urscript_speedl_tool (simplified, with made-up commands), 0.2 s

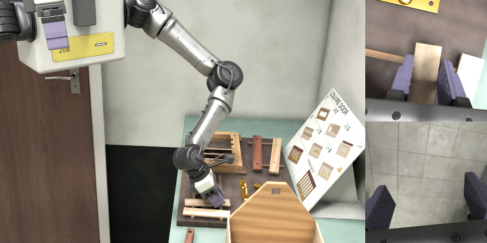R -244 210 878, 13 99 -7, 28 -10 -96, 94. L 128 788 1202, 56 83 1, 1 0 -100, 33. Base. Camera 840, 1 40 92, 100 -2 0

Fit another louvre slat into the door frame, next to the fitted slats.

right: speedl(in_tool([0.000, 0.000, 0.000, 0.00, 0.00, 0.00]), a=5)
right: rq_move(0)
left: speedl(in_tool([0.010, 0.001, -0.016, 0.00, 0.00, 0.00]), a=5)
left: rq_move(251)
set_base([0.000, 0.000, 0.00])
